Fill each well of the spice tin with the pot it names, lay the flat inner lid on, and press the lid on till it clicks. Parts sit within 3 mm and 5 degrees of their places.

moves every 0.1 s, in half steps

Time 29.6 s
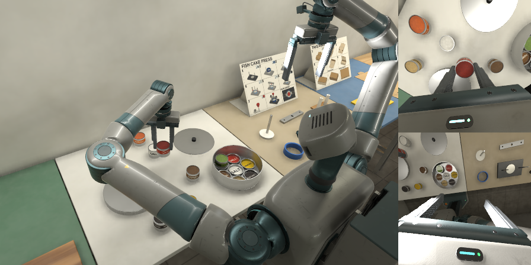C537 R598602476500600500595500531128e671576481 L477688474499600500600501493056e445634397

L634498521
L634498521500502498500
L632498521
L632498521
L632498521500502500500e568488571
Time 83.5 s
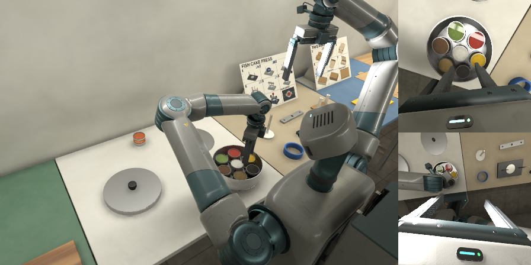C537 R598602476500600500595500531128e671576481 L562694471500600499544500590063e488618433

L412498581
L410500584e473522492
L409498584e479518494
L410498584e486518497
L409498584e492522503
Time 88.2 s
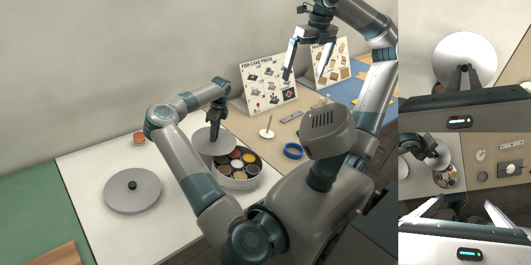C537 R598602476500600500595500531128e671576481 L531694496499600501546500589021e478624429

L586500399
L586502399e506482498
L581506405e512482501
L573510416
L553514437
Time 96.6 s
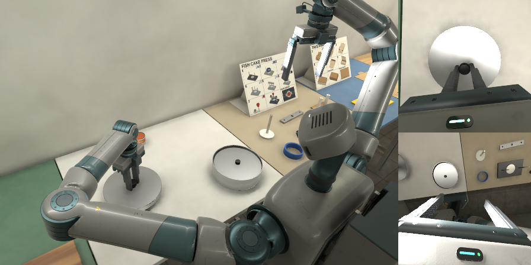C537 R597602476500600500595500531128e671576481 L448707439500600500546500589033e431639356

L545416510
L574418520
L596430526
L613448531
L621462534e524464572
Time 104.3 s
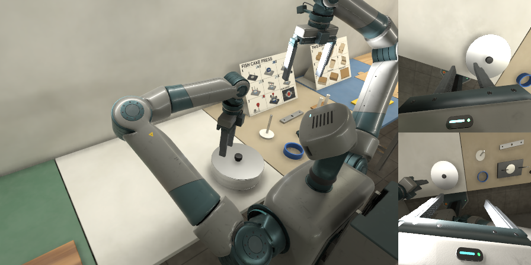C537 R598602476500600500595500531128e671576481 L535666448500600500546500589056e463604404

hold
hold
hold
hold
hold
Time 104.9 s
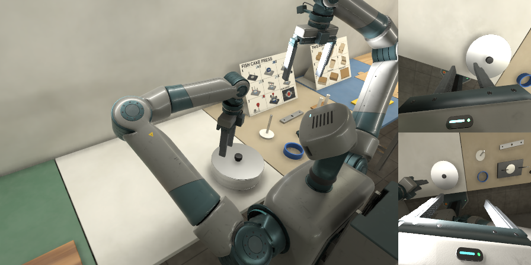C537 R598602476500600500595500531128e671576481 L535666448500600500546500589056e463604404

done
